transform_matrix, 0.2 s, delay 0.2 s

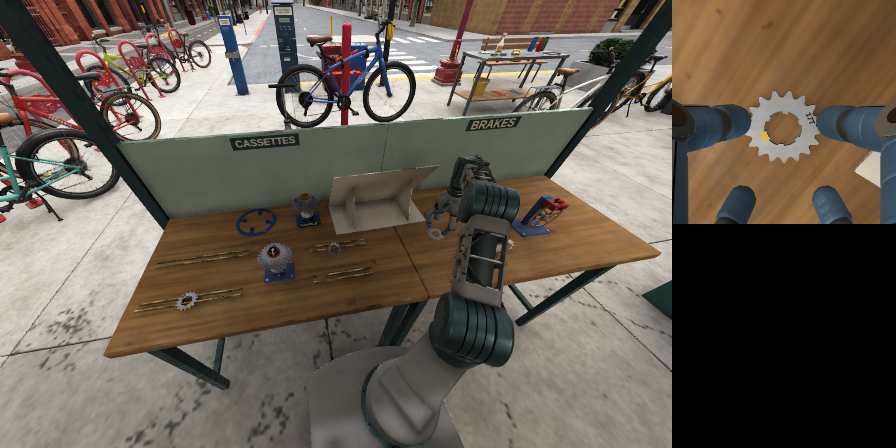R 569 -415 64, 0 0 -100, 98 -19 0, 68, tips 0 -44 158, 43 0 157, 0 44 158, -43 0 158. Base. Head -12 45. Camera 19 146 720, 69 -15 -71, -21 -98 0
matrix: 0.191 0.982 0.003 0.569 0.982 -0.191 0.001 -0.415 0.001 0.003 -1.000 0.064; gripper: 0.068; thumb: 0.000 -0.044 0.158; index: 0.043 0.000 0.157; middle: 0.000 0.044 0.158; ring: -0.043 0.000 0.158
base: 0.000 0.000 0.000
head: -0.211 0.787

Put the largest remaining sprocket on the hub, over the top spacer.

matrix: 0.192 0.981 0.003 0.569 0.981 -0.192 0.000 -0.414 0.000 0.003 -1.000 0.036; ring: -0.044 0.000 0.158
